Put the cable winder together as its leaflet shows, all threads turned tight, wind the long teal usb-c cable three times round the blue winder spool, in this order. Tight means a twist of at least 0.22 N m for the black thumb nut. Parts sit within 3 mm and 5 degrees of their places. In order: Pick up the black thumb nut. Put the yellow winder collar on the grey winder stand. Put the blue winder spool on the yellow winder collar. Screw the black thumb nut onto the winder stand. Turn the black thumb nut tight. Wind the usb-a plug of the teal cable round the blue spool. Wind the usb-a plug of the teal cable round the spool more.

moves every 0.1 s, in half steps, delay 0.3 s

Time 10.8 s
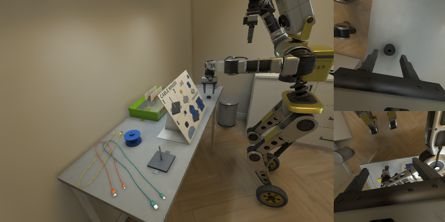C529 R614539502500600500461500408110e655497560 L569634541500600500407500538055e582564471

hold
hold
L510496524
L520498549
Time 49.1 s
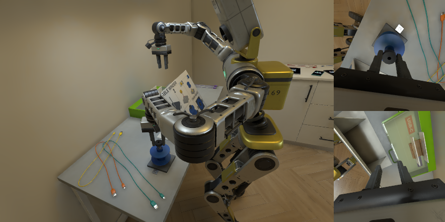C529 R488565497500600500421500561040e550521532 L479617385500600500400500504032e508557319

hold
hold
L500502500500546500500
L500502500500592500500
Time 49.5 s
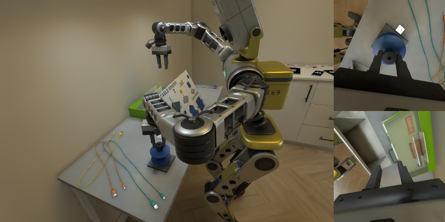C529 R488565497500600500421500561040e550521532 L479620385500600500400500504032e508558319

L500502500500608500500e498496504
L500502500500608500500
L500502500500608500500
L500502500500608500500
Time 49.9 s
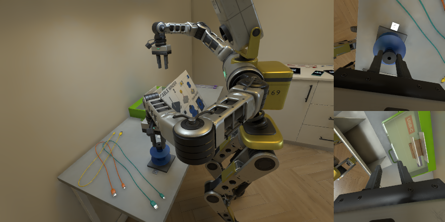C529 R488565497500600500421500561040e550521532 L479620385500600500411500546032e508558319

L500502500500608500500
L500502500500606500500e500496500
L500502500500606500500
L500502500500608500500
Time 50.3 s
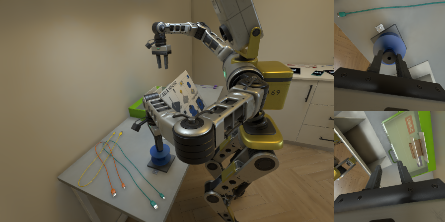C529 R488565497500600500421500561040e550521532 L479620385500600500473500596032e508558319

L500502500500608500500
L500502500500606500500e500496502
L500502500500606500500
L500502500500606500500
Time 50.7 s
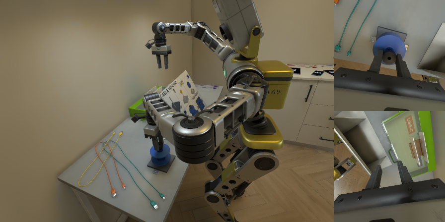C529 R488565497500600500421500561040e550521532 L479620385500600500552500586032e508558319

L500502500500606500500
L500502500500606500500
L500502498500606500500e500494502
L500502498500606500500
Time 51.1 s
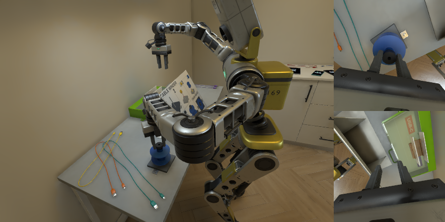C529 R488565497500600500421500561040e550521532 L479620385500600500598500522032e508557320

L500502498500606500500
L500502500500606500500
L500502500500608500500
L500502500500608500500
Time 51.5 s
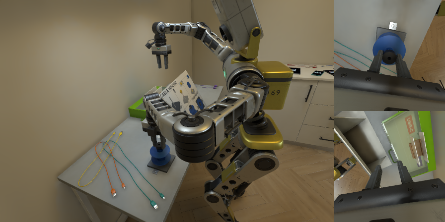C529 R488565497500600500421500561040e550521532 L479620385500600500583500445032e508557319

L500502500500606500500e500496500
L500502500500606500500
L498502500500606500500
L498502500500606500500
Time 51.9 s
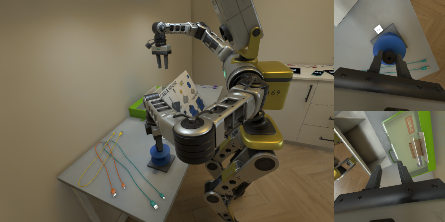C529 R488565497500600500421500561040e550521532 L479620385500600500517500401032e508558319

L498502500500606500500e500498500
L498502500500600500500
L500502500500562500500
hold
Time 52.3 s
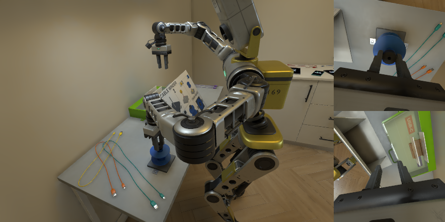C529 R488565497500600500421500561040e550521532 L479620385500600500440500420032e508558319

L500502500500504500500
hold
hold
L500502500500476500511
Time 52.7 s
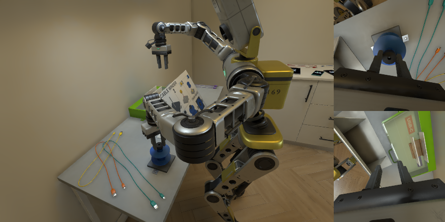C529 R488565497500600500421500561040e550521532 L479620385500600500415500448032e508557319

L500502500500448500500
L500502500500420500500
L498500500500402500500e500494502
L500500500500394500500
